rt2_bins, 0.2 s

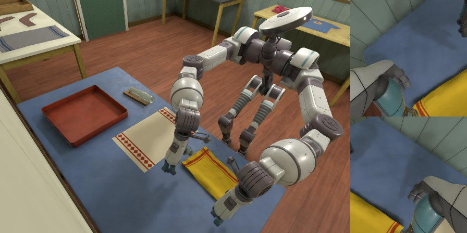R 946 60 89, -41 2 -91, 91 -7 -41, 92, tips 21 2 153, 30 115 154, 6 113 155. L 959 321 75, -44 5 -90, -89 11 44, 58, tips 21 -19 153, 30 -97 155, 5 -97 155. Base. Camera 1374 351 877, -55 -46 -70, -69 72 8

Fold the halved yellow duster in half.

0 127 117 150 127 102 128 61 128 128 128 128 128 128 128 128 128 120 117 137 124 113 105 131 128 128 128 128 128 128 128 128 128 128 128 128
